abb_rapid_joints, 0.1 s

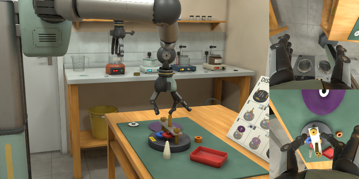R joints 87 31 -105 100 -74 -5 165, 497 -146 976, -1 0 -100, 99 -11 -1, 39, tips 0 -29 145, 23 103 129, 0 27 147, -23 102 130. L joints -20 129 8 116 -58 25 -137, 440 430 1165, 0 0 -100, 0 -100 0, 126, tips 0 76 145, 23 -74 147, 0 -74 147, -23 -74 147. Torso joints 877. Base. Camera 59 -1200 1320, 28 94 -22, 96 -28 1
T_ROB_R: MoveAbsJ [87.1,31.3,-105.2,100.3,-74.2,-5.1,164.9], vmax, fine, tool0;
T_ROB_R: g_MoveTo 38.5;
T_ROB_R: Set_thumb [0.0,-29.0,144.9];
T_ROB_R: Set_index [23.0,102.6,129.0];
T_ROB_R: Set_middle [0.0,27.2,146.6];
T_ROB_R: Set_ring [-23.0,101.6,130.2];
T_ROB_L: MoveAbsJ [-20.5,129.1,8.4,115.9,-58.3,25.3,-136.6], vmax, fine, tool0;
T_ROB_L: g_MoveTo 126.1;
T_ROB_L: Set_thumb [0.0,75.7,144.9];
T_ROB_L: Set_index [23.0,-74.1,146.5];
T_ROB_L: Set_middle [0.0,-74.1,146.5];
T_ROB_L: Set_ring [-23.0,-74.1,146.5];
Set_torso [876.9];
Set_base [0.0,0.0,0.0];

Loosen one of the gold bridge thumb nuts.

T_ROB_R: MoveAbsJ [86.3,31.3,-105.5,99.8,-73.6,-5.7,164.4], vmax, fine, tool0;
T_ROB_R: g_MoveTo 38.7;
T_ROB_R: Set_thumb [0.0,-29.1,144.9];
T_ROB_R: Set_index [23.0,102.5,129.1];
T_ROB_R: Set_middle [0.0,27.6,146.6];
T_ROB_R: Set_ring [-23.0,102.6,129.1];
T_ROB_L: MoveAbsJ [-20.5,129.2,8.5,115.8,-58.3,25.3,-136.6], vmax, fine, tool0;
